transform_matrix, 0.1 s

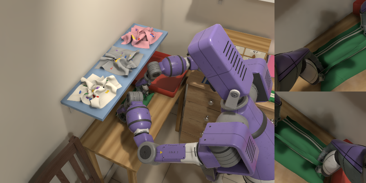R 593 -185 21, -23 0 -97, 97 0 -23, 11, tips 15 35 124, 21 60 126, 4 61 125, -12 61 122. L 593 12 20, -23 0 -97, -97 0 23, 8, tips 15 -36 124, 21 -59 125, 4 -60 125, -12 -59 122. Base. Camera 117 732 1168, 34 -59 -73, -89 -46 -4
right matrix: 0.002 0.974 -0.227 0.593 1.000 -0.001 0.003 -0.185 0.003 -0.227 -0.974 0.021; gripper: 0.011; thumb: 0.015 0.035 0.124; index: 0.021 0.060 0.126; middle: 0.004 0.061 0.125; ring: -0.012 0.061 0.122
left matrix: 0.001 -0.973 -0.230 0.593 -1.000 0.000 -0.003 0.012 0.003 0.230 -0.973 0.020; gripper: 0.008; thumb: 0.015 -0.036 0.124; index: 0.021 -0.059 0.125; middle: 0.004 -0.060 0.125; ring: -0.012 -0.059 0.122
base: 0.000 0.000 0.000

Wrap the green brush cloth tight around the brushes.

right matrix: 0.001 0.984 -0.175 0.595 1.000 -0.001 0.003 -0.185 0.003 -0.175 -0.984 0.023; gripper: 0.024; thumb: 0.015 0.026 0.124; index: 0.021 0.067 0.126; middle: 0.004 0.068 0.125; ring: -0.012 0.068 0.122
left matrix: 0.000 -0.984 -0.179 0.597 -1.000 0.000 -0.003 0.012 0.002 0.179 -0.984 0.023; gripper: 0.021; thumb: 0.015 -0.027 0.125; index: 0.021 -0.066 0.126; middle: 0.004 -0.066 0.126; ring: -0.012 -0.066 0.122
